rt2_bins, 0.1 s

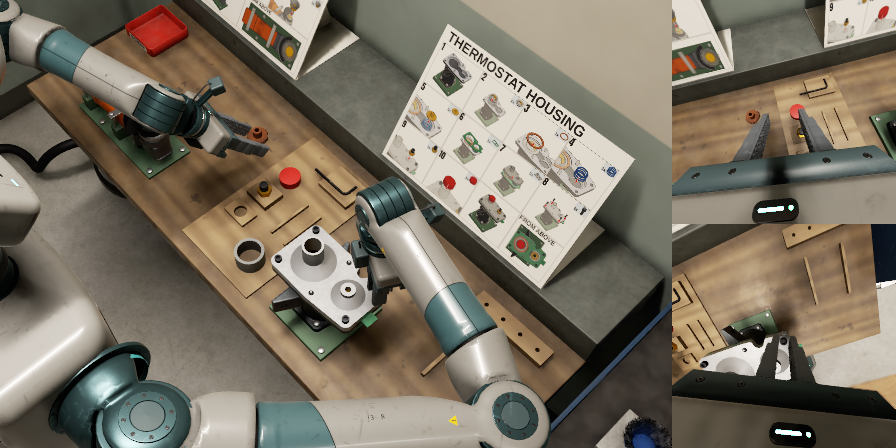R 524 -188 1029, 0 0 -100, -51 -86 0, 18. L 606 230 990, 62 -10 -78, -16 -99 1, 54. Base. Camera 32 -588 2234, 38 38 -84, 71 -70 0

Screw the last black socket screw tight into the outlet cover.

0 128 128 128 128 128 170 219 128 128 128 128 128 128 148 128 128 128
